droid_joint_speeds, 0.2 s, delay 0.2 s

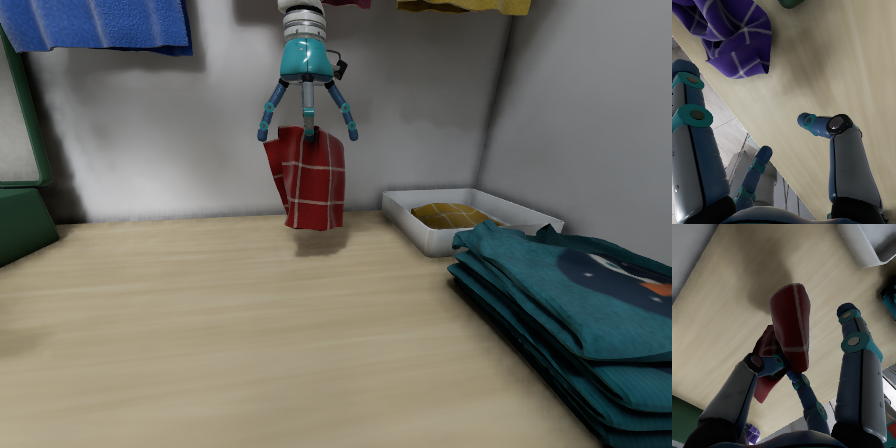R joints 113 41 -107 66 -56 80 56, 567 -178 1020, 0 0 -100, -96 29 0, 0, tips 0 -3 121, 76 0 122, 0 10 121, -75 0 122. L joints 95 74 -87 110 -77 80 54, 443 291 971, 1 0 -100, 100 0 1, 44, tips 0 29 123, 96 0 108, 0 -28 123, -96 0 108. Torso joints 404. Base. Head -25 22. Camera 161 -39 1034, 84 -39 -38, -42 -91 0

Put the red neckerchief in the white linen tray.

[-0.01, 0.00, -0.02, -0.03, 0.01, 0.00, 0.09, 1.00, 0.000, 0.000, 0.000, 0.000, 0.000, 0.000, 0.000, 0.000, 0.000, 0.000, 0.000, 0.000, 0.00, 0.00, 0.00, 0.00, 0.00, 0.00, 0.00, 0.65, 0.000, 0.000, 0.000, 0.000, 0.000, 0.000, 0.000, 0.000, 0.000, 0.000, 0.000, 0.000, 0.000, 0.000, 0.000, 0.00, 0.00, 0.00]
